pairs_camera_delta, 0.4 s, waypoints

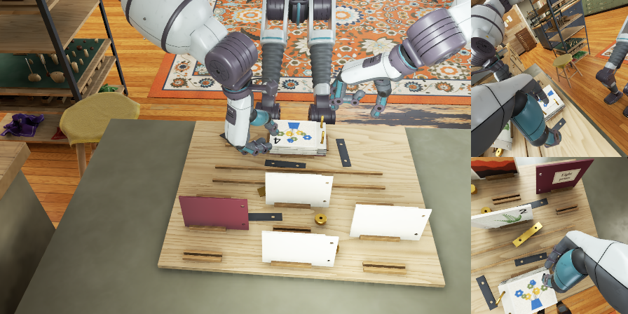R 79 -47 1039, 62 20 76, -54 81 23, 17, tips 21 40 153, 30 76 154, 5 78 154. L 283 -117 1015, 4 66 75, 95 20 -23, 48, tips 22 -11 153, 22 -105 155, 9 -54 93. Base. Camera 772, -5 -71 -70

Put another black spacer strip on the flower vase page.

R: position x=-64 y=+4 z=-85 rotation rx=-22.5 ry=-0.8 rz=-10.5 grip=-1 thumb thumb_x=+0 thumb_y=+0 thumb_z=+0 index index_x=+0 index_y=+0 index_z=+0 middle middle_x=+1 middle_y=-1 middle_z=+0 | L: position x=-158 y=+12 z=+25 rotation rx=+6.4 ry=+10.5 rz=+13.2 grip=-1 thumb thumb_x=+0 thumb_y=+0 thumb_z=+0 index index_x=+0 index_y=+0 index_z=+0 middle middle_x=+0 middle_y=+0 middle_z=+0 | base forward=+0 left=+0 turn_left=+0.0
